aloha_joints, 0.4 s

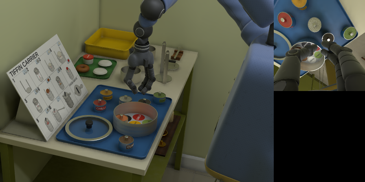R joints 121 29 -109 129 -71 19 -49, 565 -69 119, 0 0 -100, -54 -84 0, 10, tips 0 -17 177, 15 16 178, -15 15 178. Torso joints 556. Camera -228 1413 1011, 42 -77 -47, -86 -50 6
[2.115, 0.515, -1.895, 2.256, -1.238, 0.335, -0.853, 0.07, 0.000, -0.017, 0.177, 0.015, 0.016, 0.178, -0.015, 0.015, 0.178, 0.556]

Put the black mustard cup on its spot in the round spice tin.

[2.099, 0.572, -1.930, 2.292, -1.241, 0.292, -0.885, 0.08, 0.000, -0.018, 0.177, 0.015, 0.017, 0.179, -0.015, 0.016, 0.179, 0.556]
